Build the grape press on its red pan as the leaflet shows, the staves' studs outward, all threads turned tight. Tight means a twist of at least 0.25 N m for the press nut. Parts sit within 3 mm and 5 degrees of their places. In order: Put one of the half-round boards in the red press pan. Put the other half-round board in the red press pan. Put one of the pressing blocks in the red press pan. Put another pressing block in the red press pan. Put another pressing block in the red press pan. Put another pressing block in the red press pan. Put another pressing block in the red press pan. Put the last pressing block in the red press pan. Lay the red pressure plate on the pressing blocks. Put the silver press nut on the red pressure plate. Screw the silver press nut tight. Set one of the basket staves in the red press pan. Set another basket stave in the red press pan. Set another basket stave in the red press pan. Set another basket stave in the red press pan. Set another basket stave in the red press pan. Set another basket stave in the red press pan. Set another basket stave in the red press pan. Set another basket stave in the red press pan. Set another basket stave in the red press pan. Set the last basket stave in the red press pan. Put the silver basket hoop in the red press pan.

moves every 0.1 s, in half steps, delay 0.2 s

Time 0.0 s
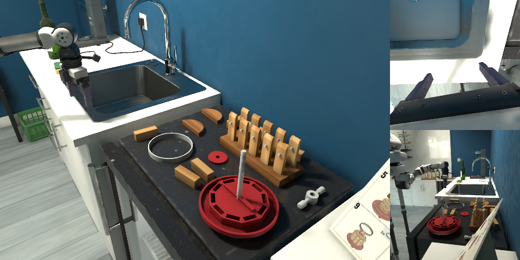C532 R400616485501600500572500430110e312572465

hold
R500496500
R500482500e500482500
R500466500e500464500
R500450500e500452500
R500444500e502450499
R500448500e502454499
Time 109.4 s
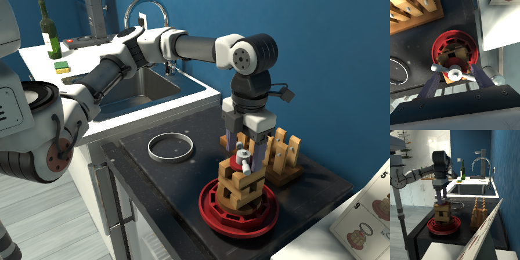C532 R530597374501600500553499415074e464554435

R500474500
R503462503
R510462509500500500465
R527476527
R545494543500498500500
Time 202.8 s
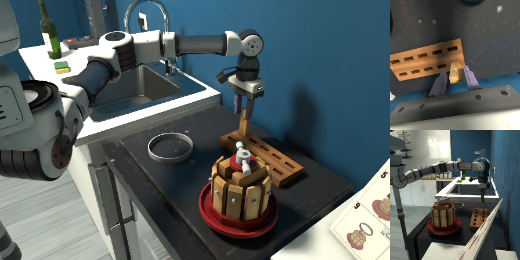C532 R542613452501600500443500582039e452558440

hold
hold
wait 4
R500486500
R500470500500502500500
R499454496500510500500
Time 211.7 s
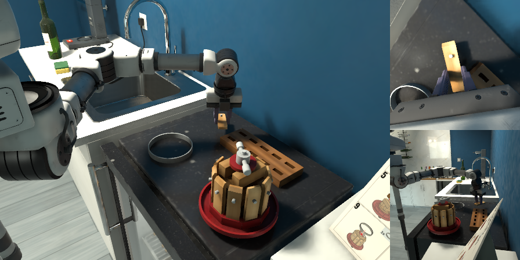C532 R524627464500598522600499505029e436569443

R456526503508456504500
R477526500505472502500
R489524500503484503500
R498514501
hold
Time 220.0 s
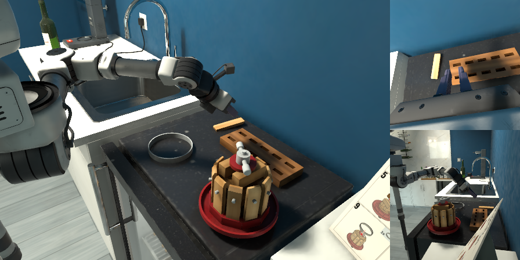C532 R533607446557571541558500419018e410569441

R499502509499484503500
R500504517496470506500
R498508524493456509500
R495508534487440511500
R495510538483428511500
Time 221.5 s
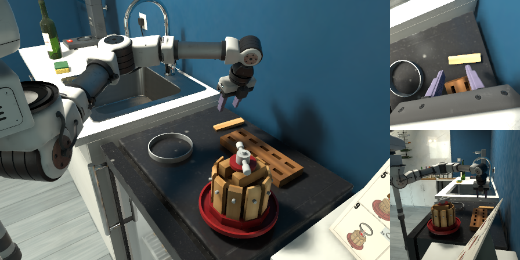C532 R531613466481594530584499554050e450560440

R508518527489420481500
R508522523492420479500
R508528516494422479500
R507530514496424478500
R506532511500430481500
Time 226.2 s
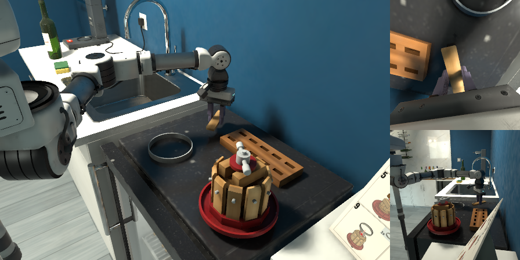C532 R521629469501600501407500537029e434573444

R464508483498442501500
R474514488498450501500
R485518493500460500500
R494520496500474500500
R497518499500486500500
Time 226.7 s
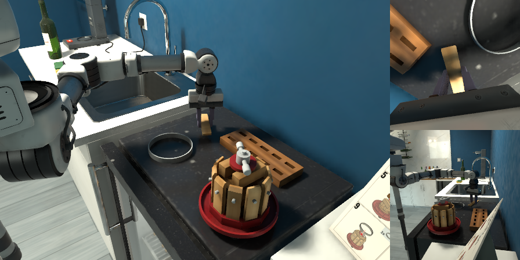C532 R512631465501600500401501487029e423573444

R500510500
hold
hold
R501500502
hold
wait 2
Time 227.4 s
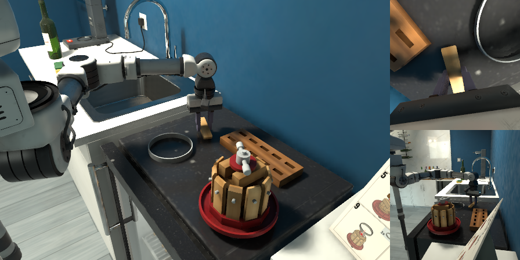C532 R511634464501600500402501478029e422574444

R499508498500498500500
R499516498497498499500
R500520500
R498516501500500500521
R500510500500500500500
hold
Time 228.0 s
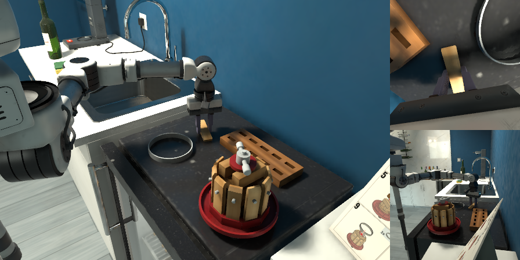C532 R511637464501600499403501477029e422576444

hold
R500502500
hold
hold
hold
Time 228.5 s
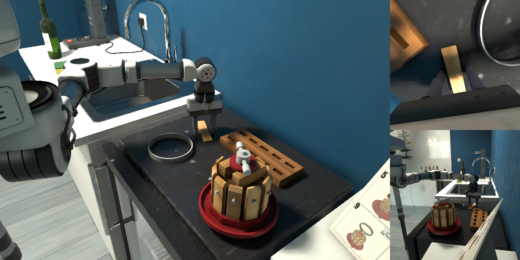C532 R511638464501600499403501477050e422577444

hold
R500488500493500498500
R499476498486500497500
R499470503475500494500
R499474509465500491500
R498482518461500491500
R497488520461500491500
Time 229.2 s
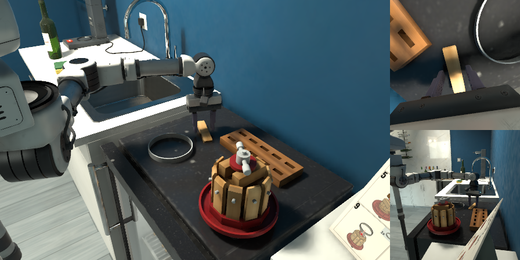C532 R511634464503599490403501477050e422577444

R496490523463500492500
R494490524463500492500
R496490523465500491500
R495490521468500493500
R497494514475500494500
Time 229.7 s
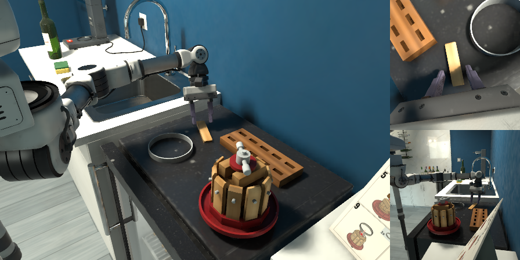C532 R510630469511590457403501477050e429582444

R499496509483502495500
hold
hold
hold
hold
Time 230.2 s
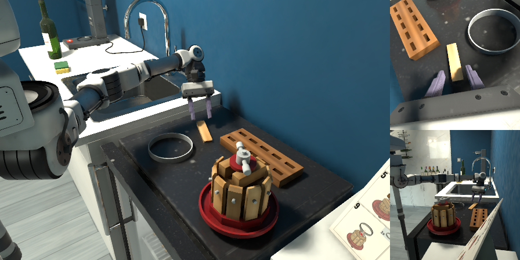C532 R509629473514579440402501478050e437584443

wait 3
R501508497
R502518493
R502528489
R502532489500498500500
R500528489
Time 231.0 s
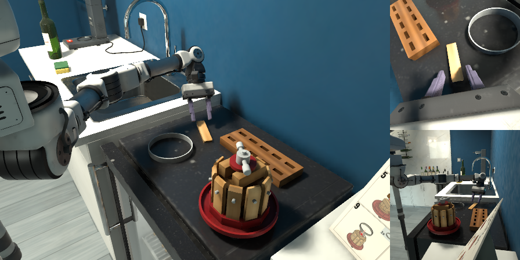C532 R510630472514579441402501478050e437585443

R501520491
R502510495
hold
hold
R500500500498500501468
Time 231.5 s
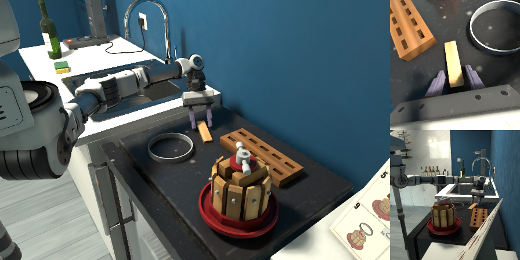C532 R510636470515579441403501477050e435588443

hold
R500500500500500500500
hold
hold
hold
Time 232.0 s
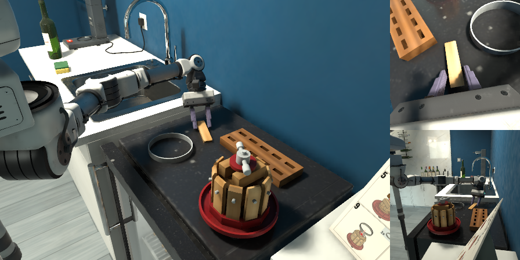C532 R510636470515579440403501477035e435588443

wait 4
R500486500
R500472500503502501500
R501462497510508503500
R504462494520516503500
R514460480533526503500e489462504
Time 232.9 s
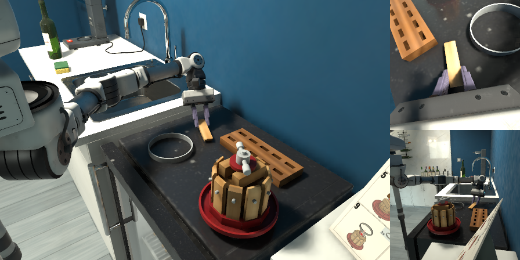C532 R510634470514579441403501477029e435587443

R524458468544534503500e491460503
R534458458549540501500e492452503
R537458455551542499500e494448500
R539460454551540494500
R542458453550540490500
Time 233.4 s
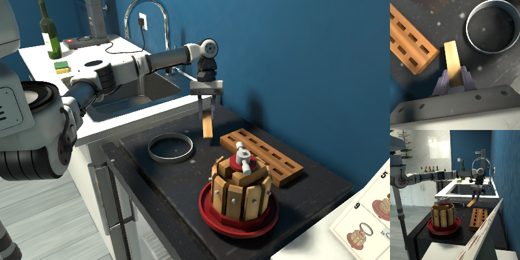C532 R515623464501594466400502501029e433577444

R544458452548540487500
R546456451547542483500
R548454451546542479500
R548454451544542475500
R550458450543540472500
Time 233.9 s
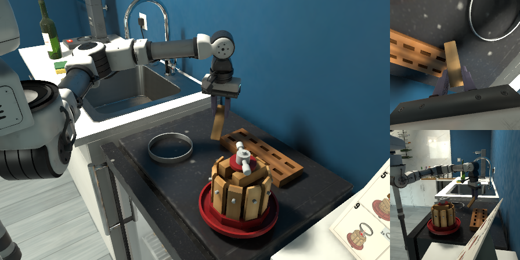C532 R526613452506599510407501538029e432565443

R549464453542540470500
R543482459537540467500
R533502469533538467500
R523520481527532469500
R516530490521526475500
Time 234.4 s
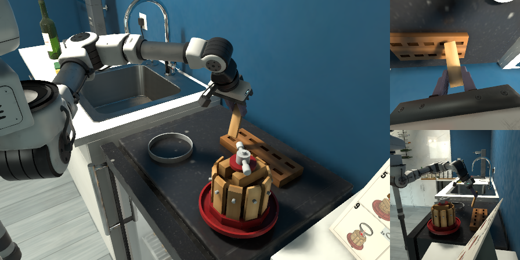C532 R537603440534586537425501566029e428560443

R509530495513518483500
R504524499507510491500
R502512499
hold
hold
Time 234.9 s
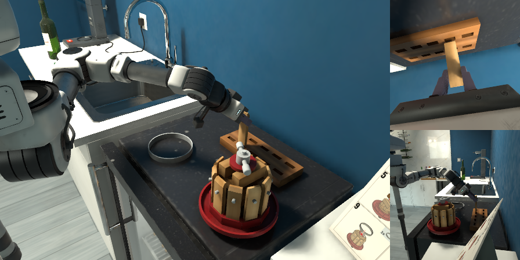C532 R541609437561568541443501582029e420569443

hold
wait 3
R500502500
R498506501
R498510501
R500512500502502499500
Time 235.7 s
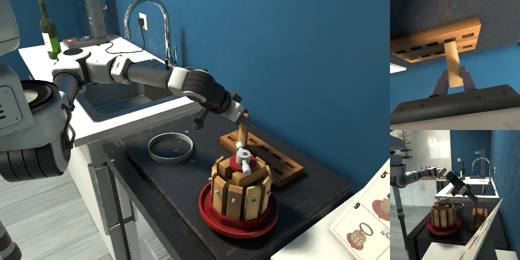C532 R541610437561568541443501582029e420570443

R500512500
R500512500
R500510500
R500512500
R500512500
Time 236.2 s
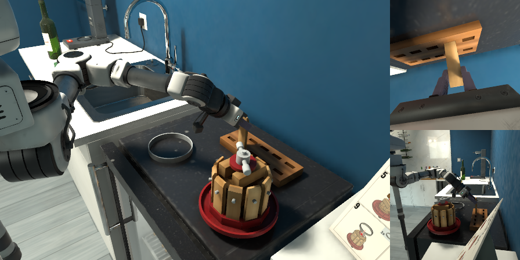C532 R541613437561567541444500583029e420572443

R500512500
R500510500
R500510500
R500506500500500500515
hold
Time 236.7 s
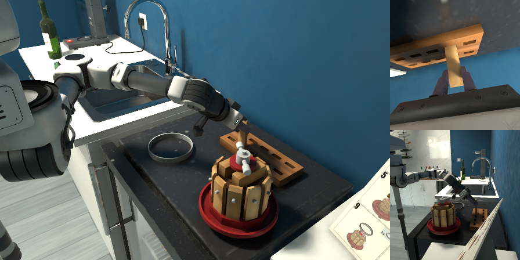C532 R541616437561567541444500583029e420573443

hold
hold
hold
hold
hold
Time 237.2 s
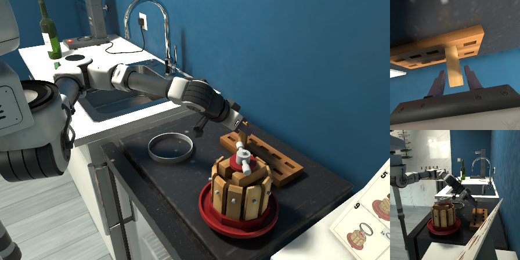C532 R541616437561567541444500583044e420574443

hold
hold
hold
R496488495
R491472493
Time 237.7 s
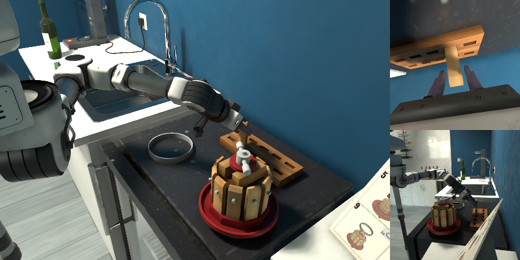C532 R541616437561567541444500583044e420574443

R485456488
R483452489498500501500
R487460492493500509500
R495470498487500517495
R503476501482500526500
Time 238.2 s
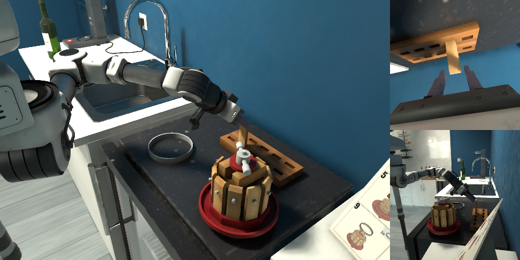C532 R538608434561568541444501583044e418570443

R506478506479498531500
R512480509478500533500
R514484510476500534500
R517486511476500534500
R516486509476500534500
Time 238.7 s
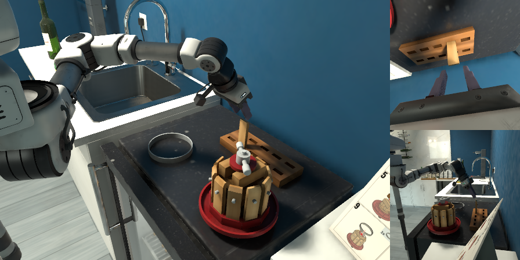C532 R540602435542587528444501583039e426559442

R513490508478500533500
R511498507478500533500
R506508504480500533500
R503516501482500528500
R500520500488500519500
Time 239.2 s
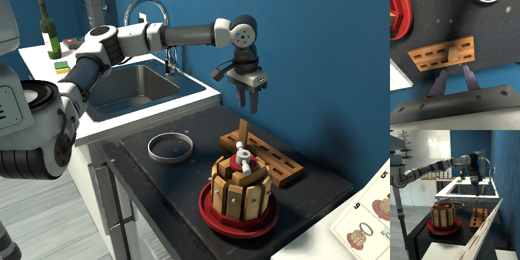C532 R543599437516598510443501582039e444555441

R497518499493500511500
R497510499
R498504501
hold
hold
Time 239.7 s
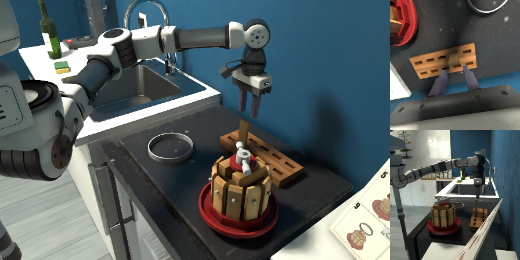C532 R543603437501600500444500583039e452556439

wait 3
R500510500
R502524499
R500538500
R500544500
R500538500
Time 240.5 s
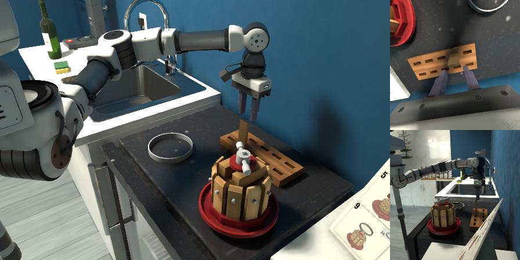C532 R543607437501600501443500582039e452557439

R502526499
R502512499
hold
hold
R500500500500500500479
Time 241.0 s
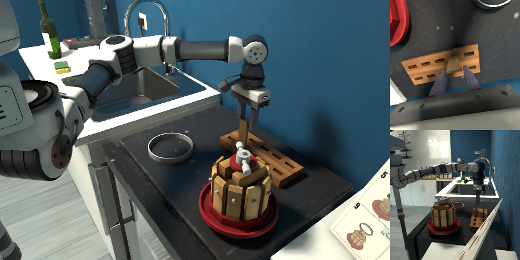C532 R543613437501600501443500582039e452561440

hold
hold
hold
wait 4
R500486500
R500472500500498500500
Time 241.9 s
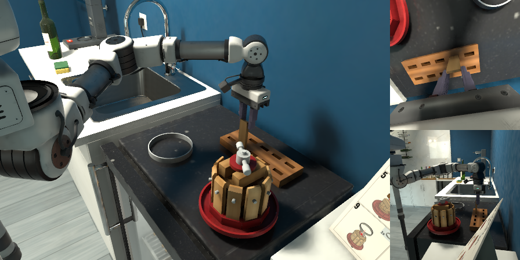C532 R543614437501600501443500582029e452561440

R499456498500492500500
R495452493500484500500
R486454473500468500500
R477464453500452500500
R467476433500440500500
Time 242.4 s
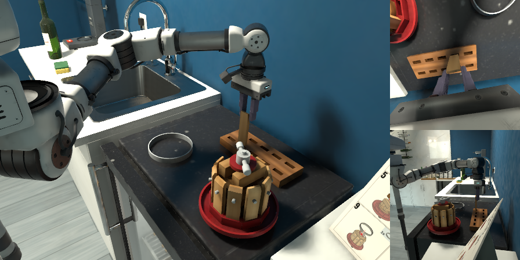C532 R543606437501600501439500579029e452557439

R459484423498434501500
R457486416498432501500
R457486416498432501500
R457488416500434500500
R458488419500434500500e480472492
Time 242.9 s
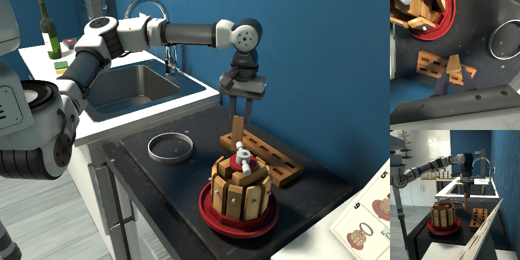C532 R533599418501600501406501534029e445549439

R463492428498440501500e491498499
R471498443498448501500e497510503
R481508460498460501500e499506503
R490516474500470500500
R501520472500482500500
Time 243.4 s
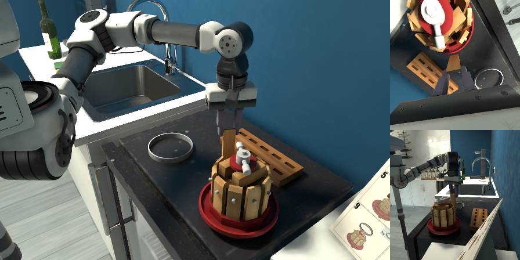C532 R525598401501600501401501487029e441545438

R509518465500490500500
R509510467
R508504476
R504502488
hold
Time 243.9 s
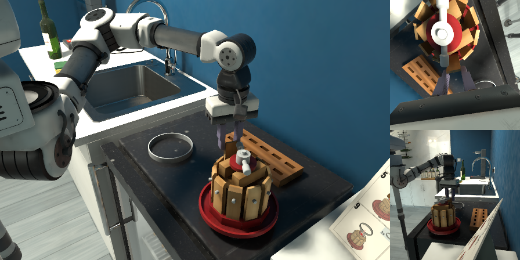C532 R525601392501600501404501471029e445544437

hold
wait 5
R500504500
R497508499498498501500
R497512499
R500512500
